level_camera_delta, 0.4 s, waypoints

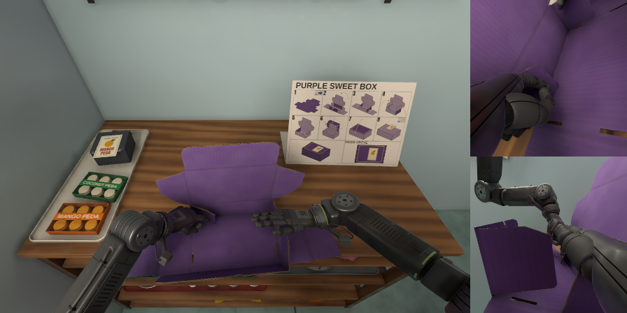R 112 593 257, -58 74 -34, -81 -55 18, 25, tips 47 87 63, 22 121 82, 3 129 85, -15 122 82, -33 103 73. L -124 605 287, 7 100 7, -67 10 -74, 0, tips 28 -65 79, 26 -92 102, 5 -34 54, -8 -31 50, -19 -31 45. Base. Camera 1472, 0 72 70, 100 0 0

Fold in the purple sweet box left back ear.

R500510496492500500499i500500500m500500500r500499500l497495504 L502500502500498501500t500500500i499496498m500501501r500500500l500500500 B500500500
